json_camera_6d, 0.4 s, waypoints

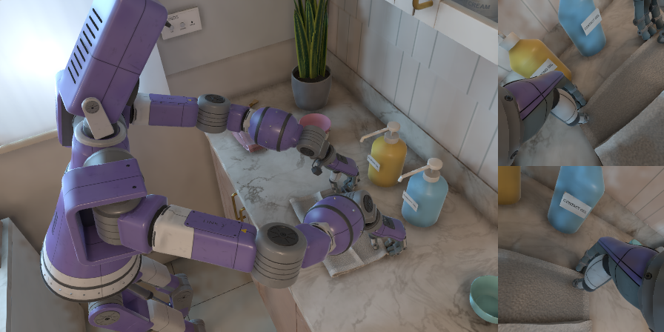R 362 213 1115, 6 71 70, 100 -7 -1, 19, tips 15 29 125, 21 62 125, 4 64 125, -13 63 122. L 288 71 1269, 6 71 70, -100 9 -1, 18, tips 15 -29 125, 21 -62 126, 4 -63 125, -13 -63 121. Camera 983, -9 -71 -70
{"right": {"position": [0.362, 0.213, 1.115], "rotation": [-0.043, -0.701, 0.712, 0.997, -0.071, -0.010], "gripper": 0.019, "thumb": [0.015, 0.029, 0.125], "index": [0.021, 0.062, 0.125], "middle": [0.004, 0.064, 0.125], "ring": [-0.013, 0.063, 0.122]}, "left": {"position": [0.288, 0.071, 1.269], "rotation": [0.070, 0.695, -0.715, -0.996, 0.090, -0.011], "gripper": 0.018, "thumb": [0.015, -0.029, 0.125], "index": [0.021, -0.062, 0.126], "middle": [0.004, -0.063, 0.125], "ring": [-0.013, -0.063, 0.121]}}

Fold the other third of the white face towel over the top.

{"right": {"position": [0.363, 0.215, 1.116], "rotation": [-0.043, -0.701, 0.712, 0.997, -0.072, -0.011], "gripper": 0.004, "thumb": [0.015, 0.038, 0.125], "index": [0.021, 0.054, 0.125], "middle": [0.004, 0.056, 0.125], "ring": [-0.013, 0.055, 0.122]}, "left": {"position": [0.289, 0.072, 1.269], "rotation": [0.070, 0.696, -0.715, -0.996, 0.090, -0.010], "gripper": 0.001, "thumb": [0.015, -0.038, 0.125], "index": [0.021, -0.051, 0.126], "middle": [0.004, -0.054, 0.125], "ring": [-0.013, -0.054, 0.122]}}
